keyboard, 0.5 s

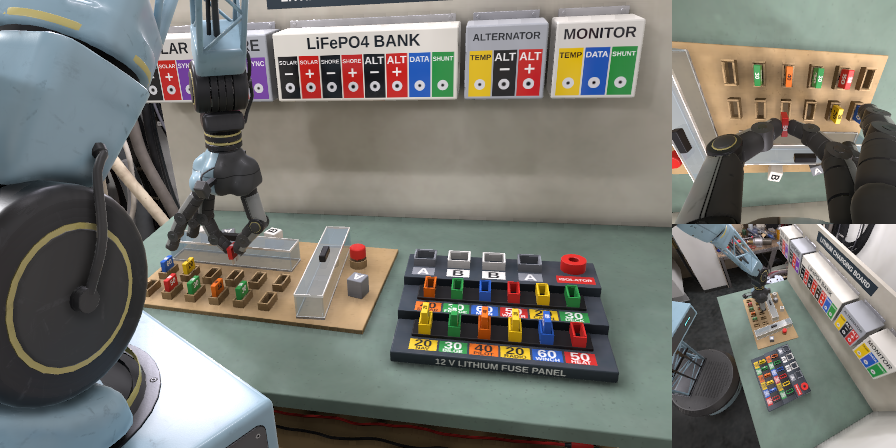R -210 439 920, -6 100 2, -95 -6 29, 1, tips 0 -13 174, 30 103 172, 0 12 177, -30 97 175. Camera 527, -3 41 91, 100 6 0

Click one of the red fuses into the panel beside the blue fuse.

> d102 r26 s49 q1 j1 x1 index 0 -3 2 ring 0 -2 1
